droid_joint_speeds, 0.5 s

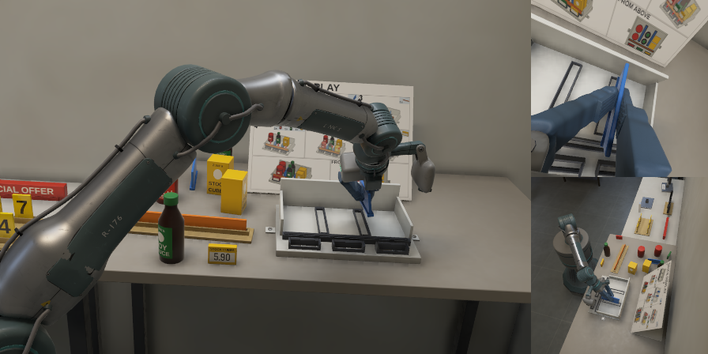R joints 84 42 67 35 46 104, 218 -771 90, 46 -42 -78, -50 -85 16, 5. Torso joints 22. Base. Camera -615 10 581, 78 -49 -38, -51 -86 5

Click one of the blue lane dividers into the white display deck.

[0.08, 0.11, -0.03, 0.40, 0.14, -0.17, 1.00, 0.000, 0.000, 0.000, 0.000]
